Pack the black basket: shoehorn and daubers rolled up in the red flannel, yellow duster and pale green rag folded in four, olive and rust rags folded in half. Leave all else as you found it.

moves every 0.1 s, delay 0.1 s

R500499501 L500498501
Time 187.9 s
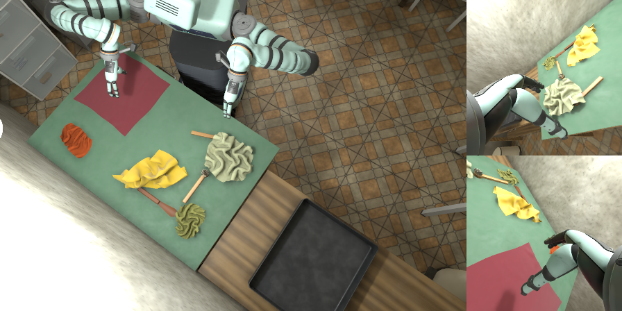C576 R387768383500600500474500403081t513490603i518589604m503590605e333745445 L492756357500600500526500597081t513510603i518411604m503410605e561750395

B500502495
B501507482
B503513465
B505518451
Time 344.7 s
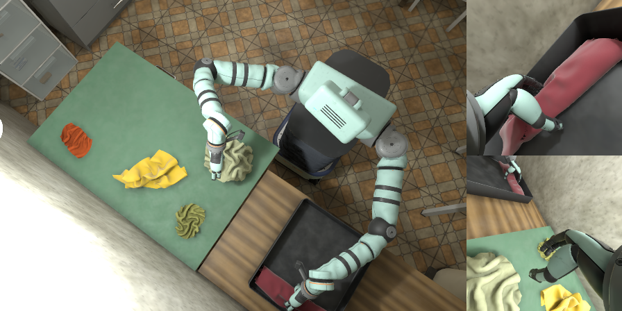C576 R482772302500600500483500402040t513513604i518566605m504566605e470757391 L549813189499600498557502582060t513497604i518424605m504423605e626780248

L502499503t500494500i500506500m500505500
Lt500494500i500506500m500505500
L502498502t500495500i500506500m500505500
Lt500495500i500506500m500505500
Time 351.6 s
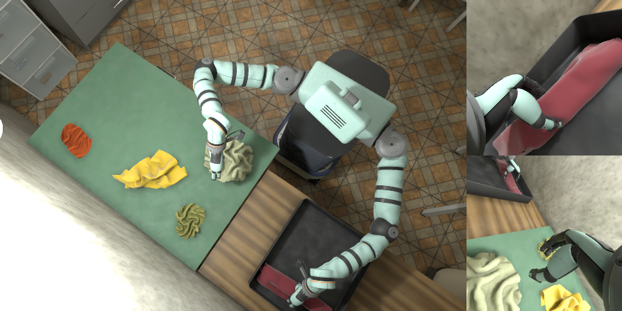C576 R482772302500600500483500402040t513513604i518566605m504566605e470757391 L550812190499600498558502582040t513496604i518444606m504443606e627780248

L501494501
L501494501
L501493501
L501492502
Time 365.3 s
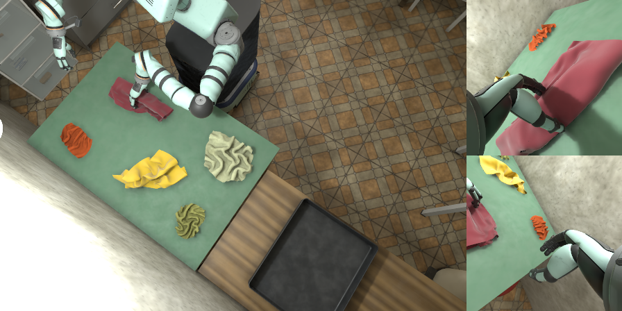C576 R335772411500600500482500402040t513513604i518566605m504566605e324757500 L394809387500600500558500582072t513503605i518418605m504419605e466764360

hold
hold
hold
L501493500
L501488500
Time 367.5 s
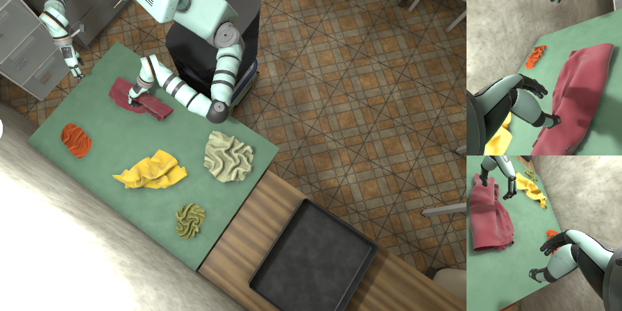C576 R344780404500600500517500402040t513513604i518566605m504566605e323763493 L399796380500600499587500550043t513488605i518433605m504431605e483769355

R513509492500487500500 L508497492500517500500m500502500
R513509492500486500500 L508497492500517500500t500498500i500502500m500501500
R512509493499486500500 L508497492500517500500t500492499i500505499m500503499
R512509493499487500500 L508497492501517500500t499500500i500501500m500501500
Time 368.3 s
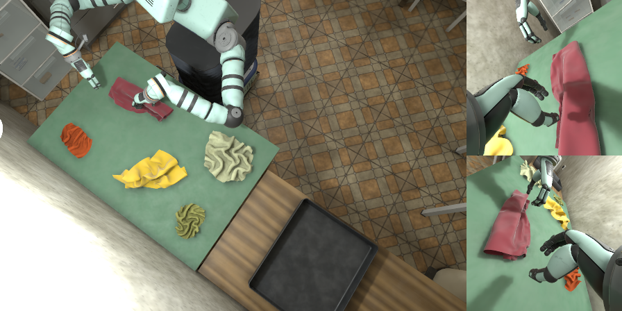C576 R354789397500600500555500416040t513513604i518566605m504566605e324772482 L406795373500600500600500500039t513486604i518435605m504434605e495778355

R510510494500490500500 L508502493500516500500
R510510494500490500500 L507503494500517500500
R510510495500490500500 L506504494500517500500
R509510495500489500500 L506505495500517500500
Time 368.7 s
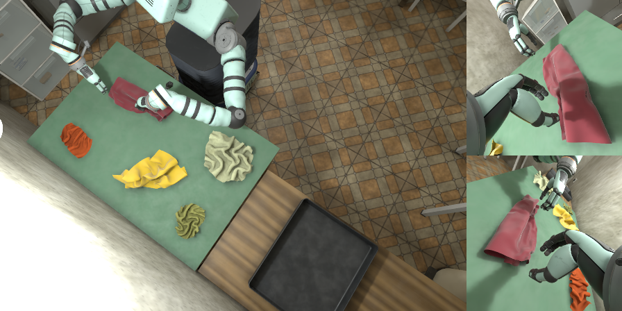C576 R358794394500600500567500426040t513513604i518566605m504566605e325776476 L409797369500600500597500474040t513487604i518435605m504434605e497782355

R509510494500489500500 L506505495500517500500
R509510494500490500500 L506505495500517500500
R509510495500490500500 L507505495500517500500e494511501
R509509496499490500500 L506504495499515500500
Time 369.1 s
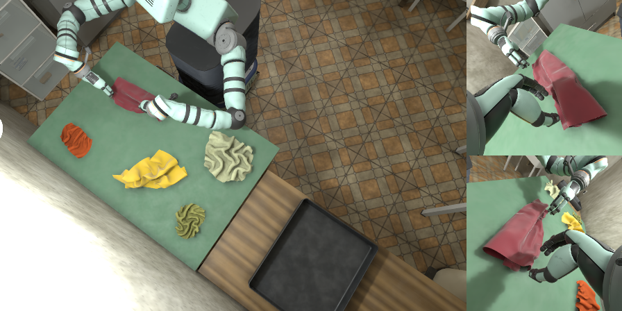C576 R362800392500600501579500438040t513513604i518566605m504566605e327780471 L411800367499600501586501450040t513487604i518435605m504434605e497786356

R506504497499494500500 L503502498499509500500
L501499500500503500500
hold
hold
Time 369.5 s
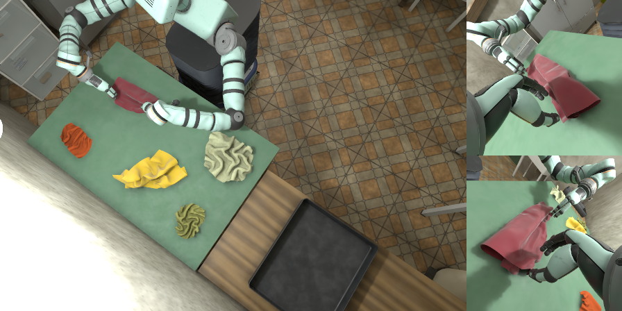C576 R363801391500600500582500443040t513513604i518566605m504566605e328781469 L412801366499600500582501443040t513487604i518435605m504434605e496787356

R500499501
hold
R500499501
L500499501
R500499501
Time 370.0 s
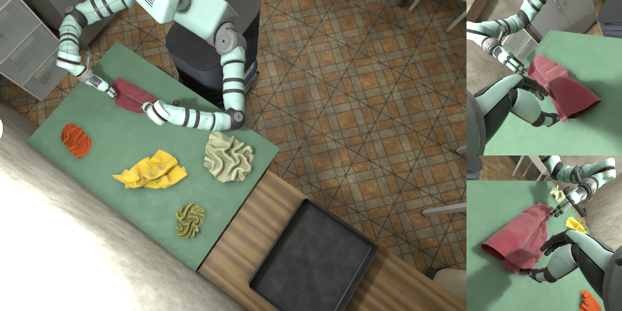C576 R363801391500600500582500442040t513513604i518566605m504566605e328781469 L412801366500600500582501443040t513487604i518435605m504434605e496787356

hold
R500498501
hold
Le500493499
Le505480498
Le508471498
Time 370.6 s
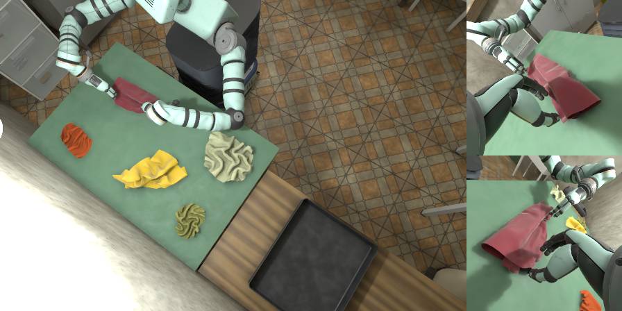C576 R362801391500600500582500442040t513513604i518566605m504566605e328781469 L412801366500600500582500443040t513487604i518435605m504434605e497783355

Le507469498
L501498501500500500500e505470499
Le503471500
Le503472502
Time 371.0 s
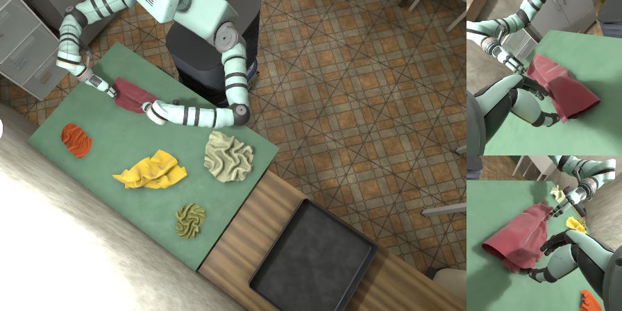C576 R362801391500600500582500442040t513513604i518566605m504566605e328781469 L412801366500600500582500443040t513487604i518435605m504434605e501768355

hold
hold
hold
L500499500
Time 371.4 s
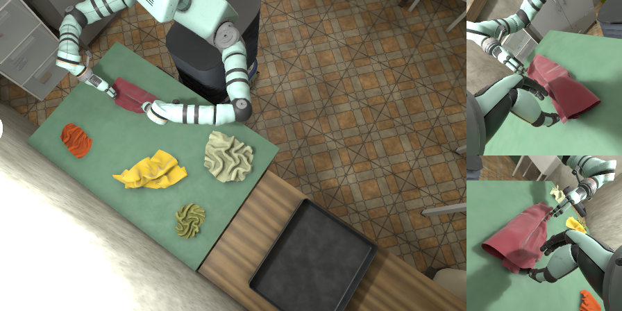C576 R363801391500600500582500442040t513513604i518566605m504566605e328781469 L412801366500600500582500443040t513487604i518435605m504434605e502764356

hold
R501500501 L500500501
R502506501 L500506501
R503512500 L500511501
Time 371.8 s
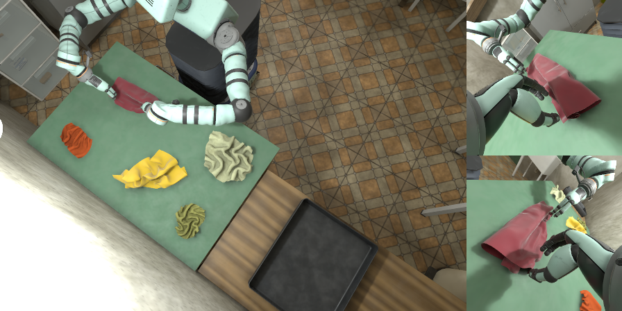C576 R363802391500600500582500442040t513513604i518566605m504566605e328782470 L412802366500600500582500443040t513487604i518435605m504434605e502765355

R503514500 L500513501
R502513501 L501513501499500500500
R501511501 L501511501e497504499
R501508501 L501509501
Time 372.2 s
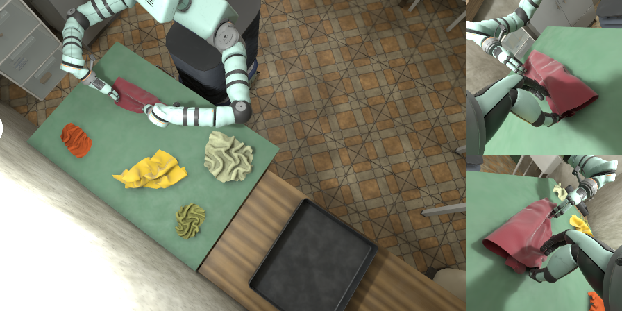C576 R363809390500600500582500442040t513513604i518566605m504566605e328786470 L412808366500600500582500443040t513487604i518435605m504434605e502768355

R500504501
hold
hold
Lm500501500
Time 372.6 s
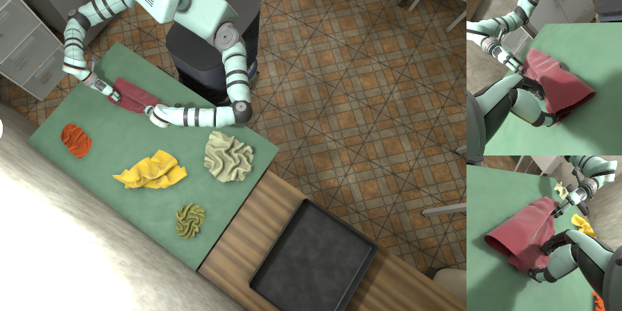C576 R364810391501600499582499442040t513513604i518566605m504566605e328787470 L412810366500600499582500443040t513487604i518435605m504434605e502768355

Rt500502500i500498500m500499500 Lt500498500i500501500m500502500
R501500500t500505500i500495500m500495500 L500500501t500495500i500505500m500505500
L499500502
R501500500t500505500i500495500 Lt500495500i500505500m500505500
R502500499t500504500i500495500m500496500 L499500501t500496500i500504500m500505500
Rt500504500i500495500m500496500 L498500502t500496500i500504500m500505500
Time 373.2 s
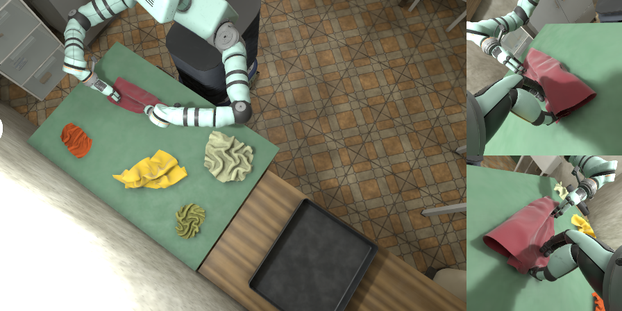C576 R364810390501600499582499442032t513517604i518562605m504561605e329787470 L411810366500600499582500443031t513483604i518440605m503439605e502768355

R501500500t500504500i500495500m500496500 Lt500496500i500505500m500505500
R501500500t500504500i500495500m500496500 L499500501t500495500i500505500m500505500
R501500500t500504500i500494500m500496500 L498500502t500495500i500505500m500505500
R501501500t500504500i500494500m500496500 Lt500495500i500505500m500505500
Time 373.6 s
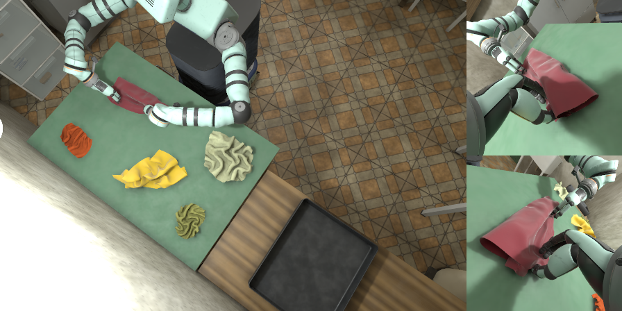C576 R365810390501600499582499442023t513521604i518558606m504556605e329787469 L411810367500600500582500443023t513480605i518444605m503445605e501768355

R501501500t500504500i500493499m500496500 L499500502t500494500i500505500m500505500
R501501500t500504500i500493499m500496500 Lt500494500i500506500m500505500
Rt500504500i500493499m500495500 Lt500494500i500506500m500505500
Rt500504500m500495500 Lt500493500i500507500m500506500
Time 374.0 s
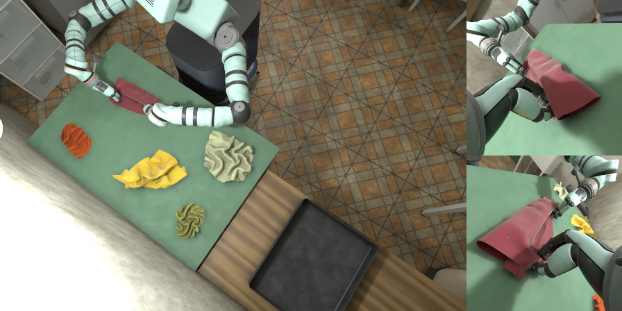C576 R365810389501600499582499442014t513525605i518552605m504551605e329787469 L410810367500600500582500443013t512475605i518449606m503451606e501768355

Rt500505500i500495500m500495500 L500500500t500494500i500507500m500506500
Rt500505500i500495500m500495500 Lt500493500i500508499m500506500
Rt500506500i500495500m500495500 Lt500493500i500509498m500506500
Rt500507500i500495500m500494500 Lt500493499i500508497m500506499
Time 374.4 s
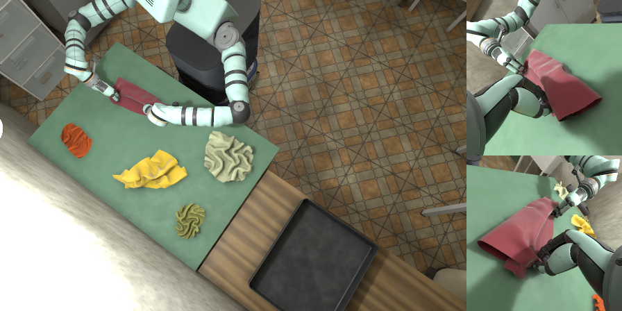C576 R365810389500600500582499442005t513528605i518546606m504547606e329787469 L410810367500600500582500443000t512468606i518456606m503457606e500768355

Rt500508499i500495499m500499499 Lt500491499m500502499
Rt500508499i500494499 Lt501488496i498508497m501505497
Rt500508499i500494498 Lt503475489i497516493m501510494
R499501501t500508499 Lt505463480i496525487m502515492
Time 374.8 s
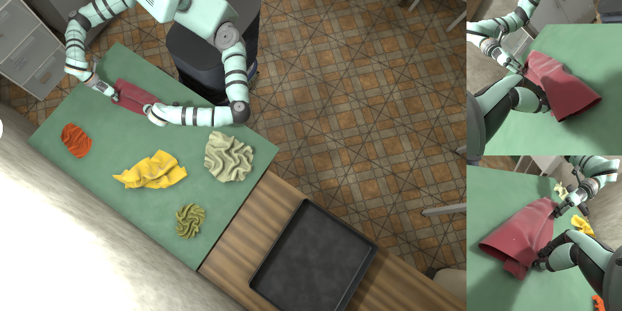C576 R365810389500600499582499442000t513532606i519544606m504547606e329787469 L410810367500600500582500443000t512467606i518456606m503457606e500768355

Rt501514495i498492497m500495498 Lt506461478i496527485m502516491
Rt503526488i497484493m500490496 Lt508466480m503513493
Rt505536478i496476487m500487493
Ri497475486
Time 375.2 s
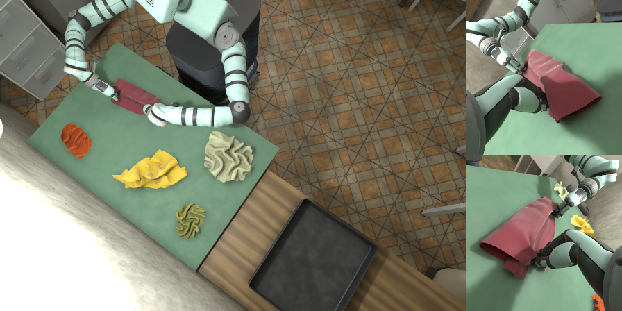C576 R365810389500600500582499442000t512535605i518544606m503544605e329787469 L410810367500600500582500443000t510462604i519458606m503460606e500768355

Rt506535479
hold
Rm503491496
hold
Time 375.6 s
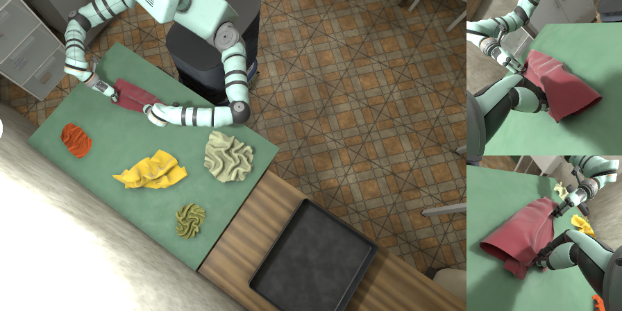C576 R365810389501600500582499443000t512535605i518544606m502542604e329787469 L410810367500600500582500443000t510461604i519458606m503462605e500768355

R500500501
R500498501m499491495 L501497501
hold
hold
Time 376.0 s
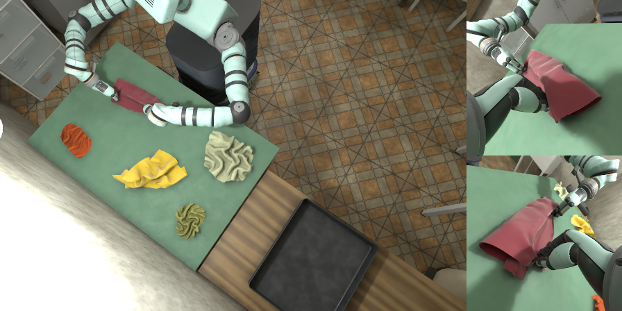C576 R365810389501600500582499442000t511535605i518543606m502542604e329787469 L410810367500600499582500443000t510460604i519458606m503462605e501768355

R500495501 L500495499
R499490501 L498490497t507468481
R499486502 L497486496
R500483504 L498484496
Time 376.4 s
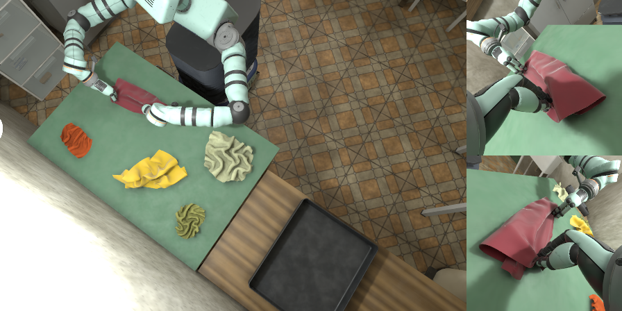C576 R365806389500600500582500442000t511536605i518543606m501542604e329785468 L409806366500600499582500443000t510460604i519457606m503462605e499767355

R502482505 L500483498m502511493
R503483506 L502483500
R504483507 L503484502
R504483508 L504484505
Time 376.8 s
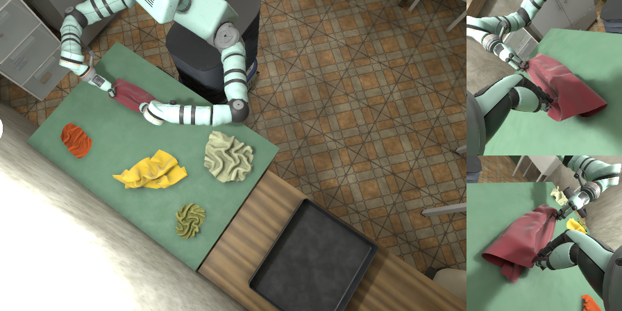C576 R366799392500600500582500442000t511536605i518543606m501542604e328780469 L409800365500600499582500443000t510459604i519457606m503462605e499763355

R505484509 L505484507
R506484510 L506484507
R507485511 L507485508
R507487512 L507487510
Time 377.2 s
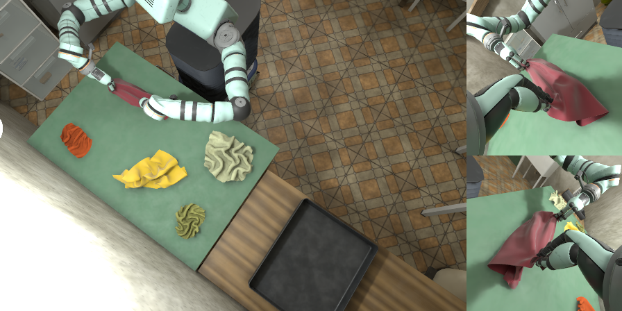C576 R369793395500600500582500442000t511536605i518543606m501542604e327776471 L411793368500600499582500443000t510459604i519457606m503462605e501760356

R507487512 L508487511
R508488513 L509488512
R509489513 L509489512
R509489513 L509490513
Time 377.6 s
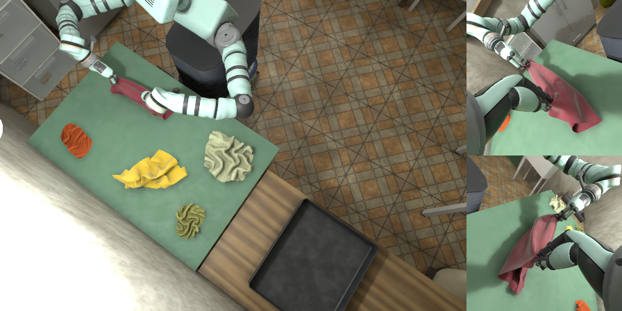C576 R372788401500600499582500442000t511536605i518543606m501542604e326773474 L415788373500600499582500443000t510459604i519457606m503461605e504758357

R509489514 L509490513
R509490514 L509490513e505494502
R506493510 L507492510e503494502
R503496505
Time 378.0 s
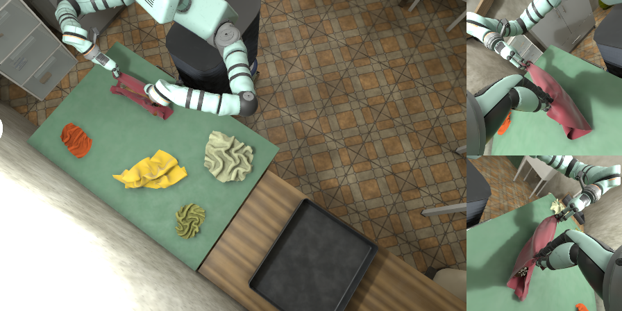C576 R375785406500600499582500442000t511536605i518543606m501542604e325771476 L418785378500600499582500443000t510459604i519457606m503462605e507755358

hold
hold
hold
R500498501
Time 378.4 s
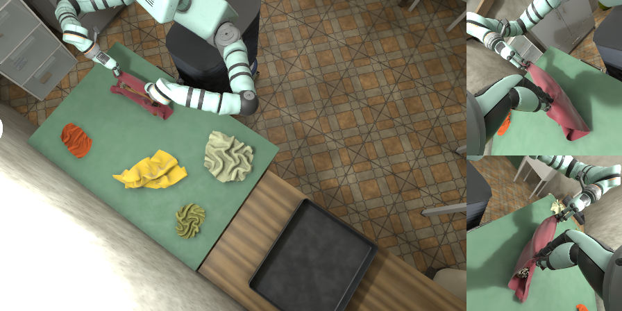C576 R376784406500600500582500442000t511536605i518543606m501542604e325770476 L418785378500600499582500443000t510459603i519457606m503462605e507754358

hold
hold
hold
R500499501
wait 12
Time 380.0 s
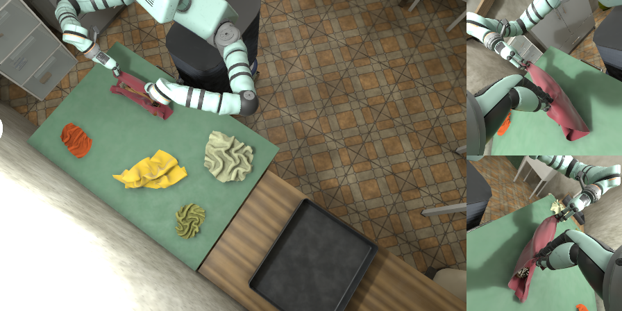C576 R376785406500600500582500442000t511536605i518543606m501542604e325770476 L418785378500600500582500443000t510458603i519458606m503462605e507754358

hold
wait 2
R499499500 L500499499 B499500500
R497499498 L499499497 B496500500
R496498496 L497499496 B494500500
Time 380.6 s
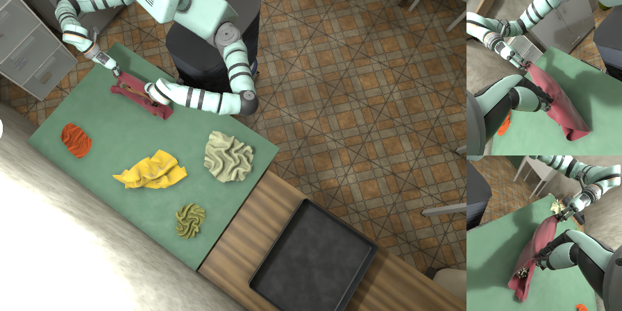C576 R375785406500600500582500442000t511536605i518543606m501542604e325771477 L418785378500600500582500443000t510458603i520457606m503462605e507755358

R496497495 L496498495 B492501500
R494499493 L494498493 B490501500
R492499492 L493499491 B488501501
R491499492 L492499491 B487501501
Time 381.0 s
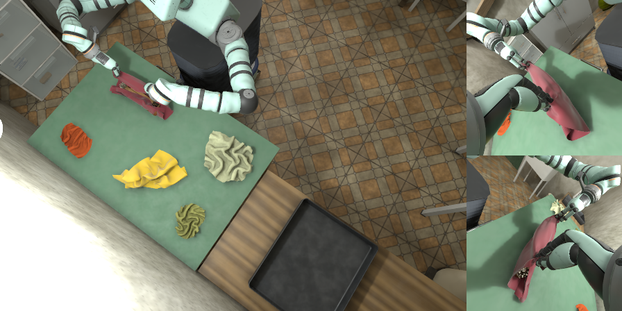C576 R375785405501600500582500443000t511536605i518543606m501542604e329771478 L418785378500600500582500443000t510458603i520457606m503462605e507755361

R491499490 L492499490 B486501500
R490498489 L491499489 B485501500
R490498490 L491499489 B484501500
R490499490 L491499489 B485501501
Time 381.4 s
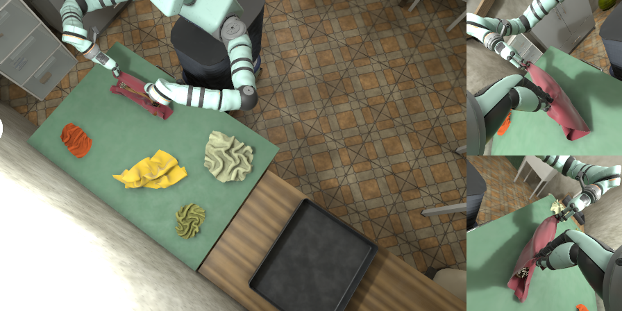C576 R375784406501600500582499443000t511536605i518543606m501542604e334771480 L418785378500600500582500443000t510458603i520457606m503462605e507756365

R490499490 L491499490 B486501501
R491499490 L491500490 B487501500
R492499492 L492499491500500500500 B488501500
R493499493 L494498492 B489501500
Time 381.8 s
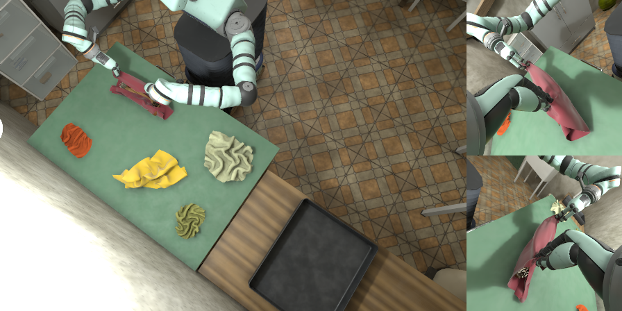C576 R375784406501600500582499443000t511536605i518543606m501542604e339771481 L418785378500600500582500443000t510458603i520457606m503462605e506757370

R495499495 L496499494 B491501500
R496498496 L497499496 B494501500
R497499497 L498499497 B496500500
hold
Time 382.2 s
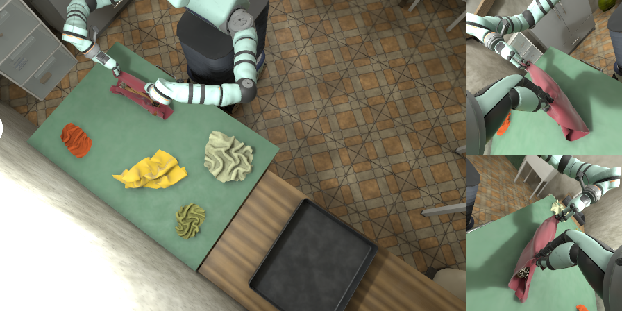C576 R376784406500600500582500443000t511536605i518543606m501542604e342771482 L418785378500600500582500443000t510457603i520457606m503462605e506757372

hold
hold
hold
R501498501
hold
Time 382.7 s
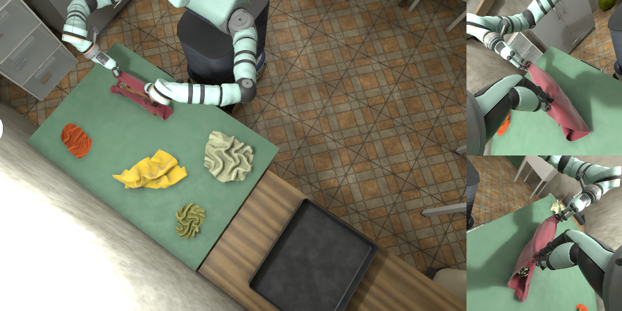C576 R375785406500600500582500443000t511536605i518543606m501542604e342771482 L418785378500600500582500443000t511457603i520457606m503462605e506757372

hold
Li494526485
hold
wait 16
R501499502 L501499502
